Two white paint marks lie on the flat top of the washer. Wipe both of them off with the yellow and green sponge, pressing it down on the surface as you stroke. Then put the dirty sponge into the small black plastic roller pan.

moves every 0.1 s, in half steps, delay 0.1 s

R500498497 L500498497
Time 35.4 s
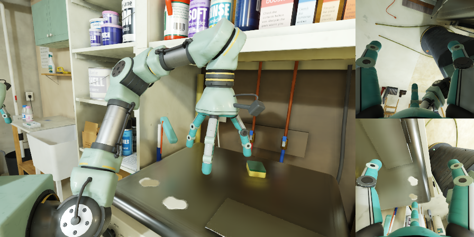C511 R521539349500600500402500482142t500418647i571541647m429541647e464498384 L328539404501600500598499518142t500582647i571459647m429459647e291510353

R500494497 L500496497
R500488497e498492504 L500488497e502490503
R498476497e498478504 L500476497e501478502
R498462497e498464504 L499462496e500464503
R498450497e498454504 L498450497e501454502
R500440497e497448500 L498438497e506444501
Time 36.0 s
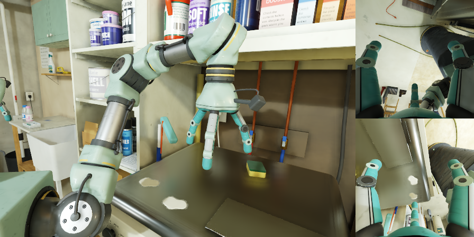C511 R521535349500600500402500482142t500418647i571541647m429541647e464493384 L328535404501600500598500518142t500582647i571459647m429459647e291505353

R500436497e496444498 L499434498e508440501
R500436497e496444498 L500436497e508440501
R500440497e497446500 L500440497e504444502
R499442498e497448502 L500444497e502446503
R499446498e499450506 L499448498e499450506
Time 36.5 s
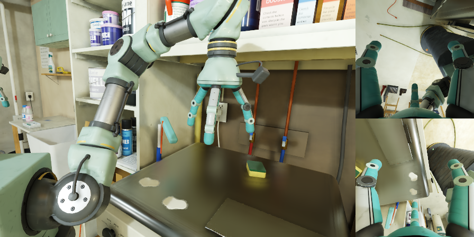C511 R521522349500600500402500482142t500418647i571541647m429541647e464481383 L328521404501600500598499518142t500582647i571459647m429459647e292492352

R499446498e499450506 L499446498e500448503
R500446497e498448504 L498444497e500448503
R499446496e498448504 L499446496e500448503
R499444496e498448504 L499444496e500448503
R499444496e498448504 L500444497e501448504
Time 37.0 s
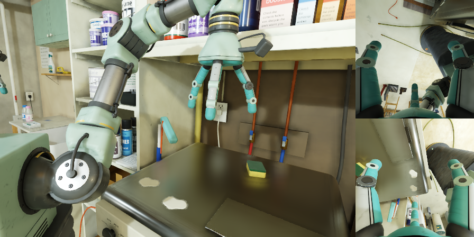C511 R521510349500600500402500482142t500418647i571541647m429541647e464469383 L328510404501600500598500518142t500582647i571459647m429459647e292481352

R500444497e498448504 L499444498e502446503
R500446497e498448504 L500446497e502446503
R499446498e499450506 L500448497e500448503
R499446498e499450506 L499446496e500448503
R499446496e499450506 L498444497e501448504
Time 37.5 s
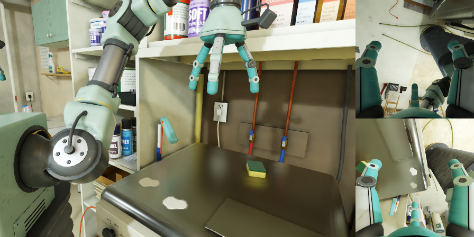C511 R521500349500600500402500482142t500418647i571541647m429541647e464460383 L328500404501600500598500518142t500582647i571459647m429459647e292472352

R499446496e499450506 L498446497e501450504
R499448496e498450504 L500448497e501450504
R500454497e499454508 L500454497e496454505
R499462498e501458512 L500462497e493462507
R499474498e501472512 L498474497e493474507
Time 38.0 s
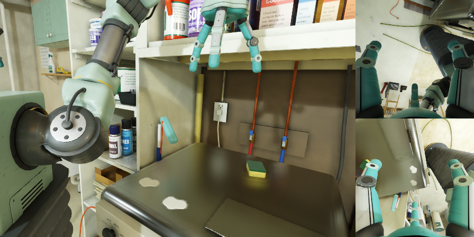C511 R521489349500600500402500482142t500418647i571541647m429541647e464449383 L328489404501600500598500518142t500582647i571459647m429459647e292461352

hold
hold
L500498497
hold
hold
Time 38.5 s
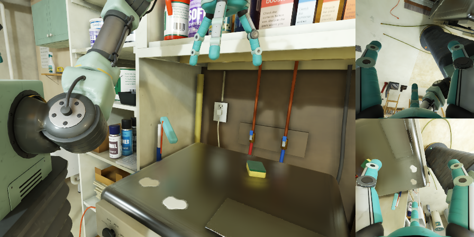C511 R521487349500600500402500482142t500418647i571541647m429541647e464446384 L328486405501600500598499518142t500582647i571459647m429459647e291458353

hold
Rt500503500i497498500m504498500
Rm508495502
Rt500503500i498499500m523487506
Rt500501500m523487505
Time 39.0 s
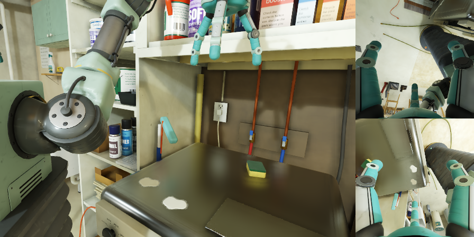C511 R521486349500600500402500482141t500421647i568539647m433538647e464446384 L328486405501600500598499518142t500582647i571459647m429459647e291457353

Rm523487503
Rm517490500
Rm513493498
Rm509495498
Rm507496497
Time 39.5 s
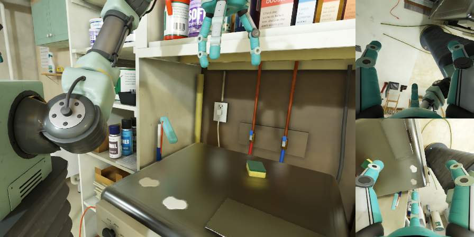C511 R521486349500600500402500482115t500422647i568539647m465520651e464446384 L328486405501600500598499518142t500582647i571459647m429459647e291457353

Rm507496497
Rm505497497
Rm503498498
hold
hold
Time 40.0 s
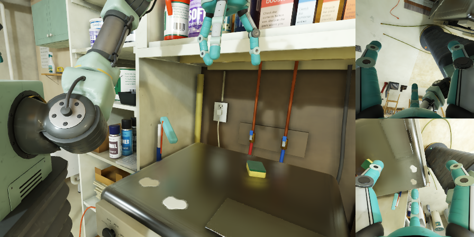C511 R521486349500600500402500482109t500422647i568539647m473516647e464446384 L328486405501600500598499518142t500582647i571459647m429459647e291457353

Rt500499500
hold
R500496493
hold
hold
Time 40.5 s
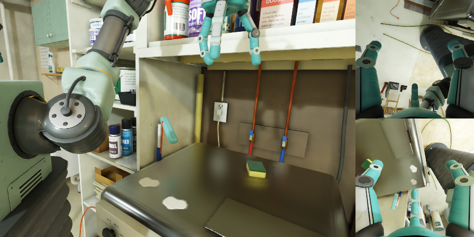C511 R521486349500600500402500482109t500421647i568539647m474515647e464445384 L328486405501600500598500518142t500582647i571459647m429459647e291457353

L499498496
hold
hold
R502516503500498500500
R507538510500496500500
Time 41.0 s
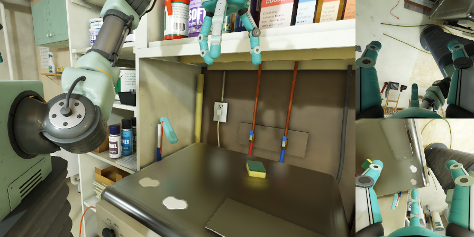C511 R521486348500600500402500482109t500421647i568539647m474515647e464445384 L328486404501600500598500518142t500582647i571459647m429459647e291457353

R512568521502492499500
R518592529500488497500
R523610535500486497500
R524620537500484497500
R525622539500484497500e533580570
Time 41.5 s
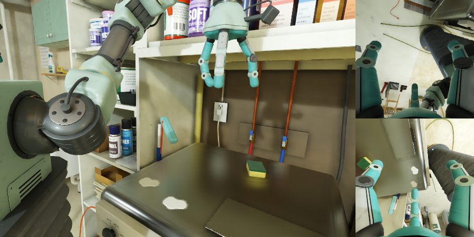C511 R524501353501600500403501476109t500421647i568539647m474515647e468453393 L328486404501600500598499518142t500582647i571459647m429459647e291457353

R524624537500484497500
R524624537500484497500
R523624535500484497500
R523622535500484497500
R522622538500486497500
